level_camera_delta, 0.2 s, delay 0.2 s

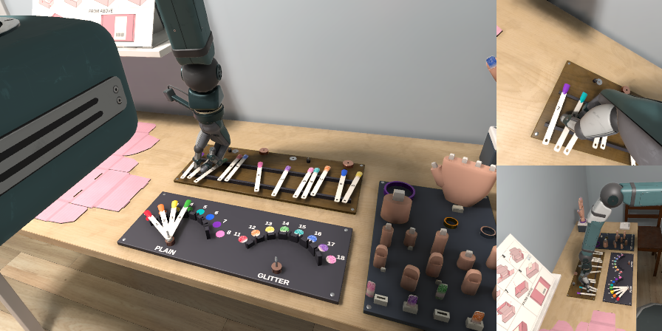R -143 452 657, -39 83 -40, 54 56 63, 0, tips 43 46 119, 20 46 120, 5 40 64. Base. Camera 1273, -5 56 83, 100 9 0

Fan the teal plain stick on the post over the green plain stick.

R500491500500500500500t498502500i500499500m500500500 B500500500
